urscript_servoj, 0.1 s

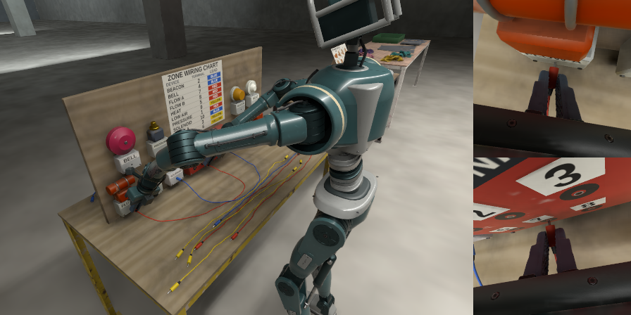R joints 77 1 -119 58 -116 32 -95, 601 50 56, 48 28 -83, 0 -95 -32, 11. L joints 81 49 -123 66 -119 33 -138, 599 457 62, 49 24 -84, 0 -96 -27, 11. Torso joints 487. Base. Camera -206 844 744, 53 -68 -51, -80 -60 -3
servoj([1.3458, 0.0215, -2.0716, 1.0071, -2.0182, 0.5532, -1.6555]) # right
rq_move(230) # right
servoj([1.4194, 0.8511, -2.1438, 1.1579, -2.0797, 0.5717, -2.4025]) # left
rq_move(229) # left
set_torso([0.487])
set_base([0.000, 0.000, 0.0000])

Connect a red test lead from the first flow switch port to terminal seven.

servoj([1.3379, 0.0096, -2.0667, 0.9653, -1.9849, 0.5441, -1.7006]) # right
rq_move(255) # right
servoj([1.4115, 0.8320, -2.1396, 1.1226, -2.0566, 0.5584, -2.4261]) # left
rq_move(255) # left
set_base([0.000, 0.000, -0.0001])
